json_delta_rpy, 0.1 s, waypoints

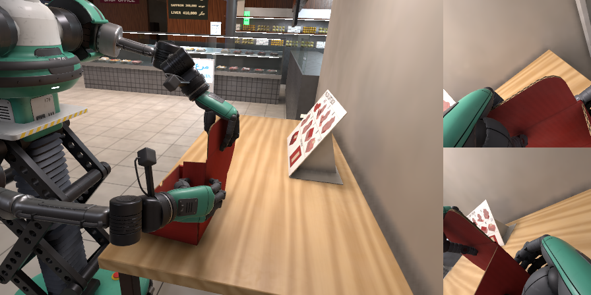R 521 -116 165, -18 95 -23, 98 17 -8, 43, tips 15 16 124, 21 73 125, 4 76 125, -13 76 122, -27 78 109. L 555 -29 227, 7 0 -100, -100 -1 -7, 0, tips 14 -34 124, 21 -45 123, 4 -48 123, -13 -50 121, -26 -53 109. Base. Camera 663 -644 487, -16 91 -39, 98 19 4

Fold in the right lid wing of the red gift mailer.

{"right": {"position": {"x": 6.0, "y": 14.1, "z": -0.3}, "rotation": {"roll": 0.0, "pitch": 0.0, "yaw": -0.3}, "grip": 0.15, "thumb": {"thumb_x": 2.0, "thumb_y": 21.0, "thumb_z": -4.0}, "index": {"index_x": 0.0, "index_y": -9.7, "index_z": -1.8}, "middle": {"middle_x": 0.0, "middle_y": -6.3, "middle_z": -1.8}, "ring": {"ring_x": 0.0, "ring_y": -5.0, "ring_z": 0.0}, "little": {"little_x": 0.0, "little_y": -6.0, "little_z": 0.0}}, "left": {"position": {"x": -0.5, "y": 0.0, "z": -8.2}, "rotation": {"roll": -0.2, "pitch": 0.3, "yaw": 0.2}, "thumb": {"thumb_x": 4.4, "thumb_y": -30.6, "thumb_z": -13.2}, "index": {"index_x": -2.1, "index_y": 16.0, "index_z": -9.0}, "middle": {"middle_x": 0.5, "middle_y": 5.4, "middle_z": -2.9}, "ring": {"ring_x": 0.1, "ring_y": 2.9, "ring_z": -1.3}, "little": {"little_x": -0.7, "little_y": 0.1, "little_z": -0.8}}, "base": {"forward": 0.1, "left": -0.4, "turn_left": 0.0}}
